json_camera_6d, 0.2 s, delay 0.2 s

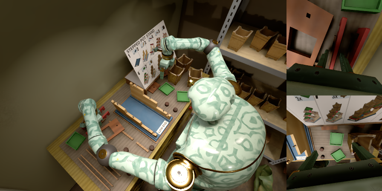R 145 -159 993, 3 58 82, 46 -73 50, 110. L -295 176 985, 3 57 82, -79 -49 37, 36. Base. Camera 1739, -3 -57 -82
{"right": {"position": [0.145, -0.159, 0.993], "rotation": [-0.887, -0.358, 0.291, 0.460, -0.733, 0.501], "gripper": 0.110}, "left": {"position": [-0.295, 0.176, 0.985], "rotation": [-0.615, 0.657, -0.437, -0.788, -0.493, 0.368], "gripper": 0.036}, "base": [0.000, 0.000, 0.000]}

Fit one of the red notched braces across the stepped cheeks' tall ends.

{"right": {"position": [0.145, -0.158, 0.993], "rotation": [-0.887, -0.358, 0.291, 0.460, -0.733, 0.501], "gripper": 0.110}, "left": {"position": [-0.295, 0.176, 0.985], "rotation": [-0.614, 0.657, -0.437, -0.789, -0.493, 0.368], "gripper": 0.000}, "base": [0.000, 0.000, 0.000]}
